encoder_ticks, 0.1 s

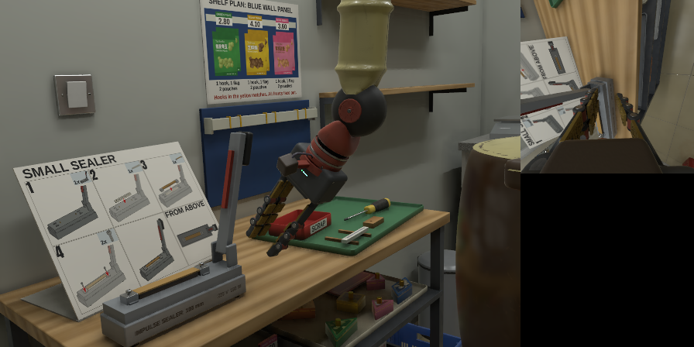R joints -36 4 64 107 2 -33 103, 431 284 125, 51 34 -79, -77 -24 -60, 36. Torso joints 354. Camera -318 636 380, 90 -41 -17, -42 -90 -5
1640,2096,2773,3266,2070,1671,3222,36,354

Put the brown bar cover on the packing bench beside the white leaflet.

1586,2134,2683,3213,2054,1889,3285,36,354
